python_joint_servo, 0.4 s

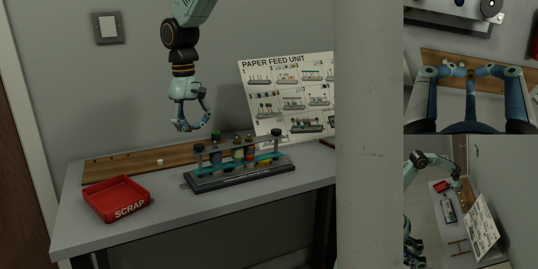R joints -17 34 91 -4 48 -49, 506 155 110, -1 -1 -100, 37 93 -2, 16, tips 0 -16 132, 14 8 132, -14 7 132. Torso joints 271. Base. Camera -199 371 357, 89 -31 -34, -36 -93 -7
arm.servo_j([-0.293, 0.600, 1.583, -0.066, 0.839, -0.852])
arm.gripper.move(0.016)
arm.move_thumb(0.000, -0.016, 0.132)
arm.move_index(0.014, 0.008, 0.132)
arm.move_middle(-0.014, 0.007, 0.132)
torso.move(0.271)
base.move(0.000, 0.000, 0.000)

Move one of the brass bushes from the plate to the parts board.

arm.servo_j([-0.289, 0.847, 1.201, -0.059, 0.964, -0.866])
arm.gripper.move(0.001)
arm.move_thumb(0.000, -0.013, 0.130)
arm.move_index(0.008, 0.005, 0.128)
arm.move_middle(-0.008, 0.004, 0.128)
